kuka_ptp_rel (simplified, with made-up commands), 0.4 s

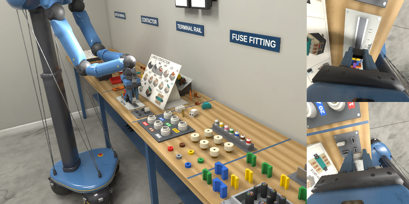R joints 17 16 89 0 -104 -136, 510 -349 977, 0 1 -100, -88 -48 -1, 29. L joints -44 28 63 0 -91 163, 459 -149 945, 1 0 -100, -88 -48 0, 32. Torso joints 833. Base. Camera 771 -1988 1623, -8 92 -38, 100 5 -8

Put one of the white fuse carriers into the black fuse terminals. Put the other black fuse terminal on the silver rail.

R: PTP_REL {A1 0.04, A2 0.07, A3 -0.16, A4 0.02, A5 0.06, A6 -0.03}
R: GRIP(0.0)
L: PTP_REL {A1 0.21, A2 0.00, A3 -4.54, A4 0.10, A5 3.79, A6 -0.68}
L: GRIP(0.5)
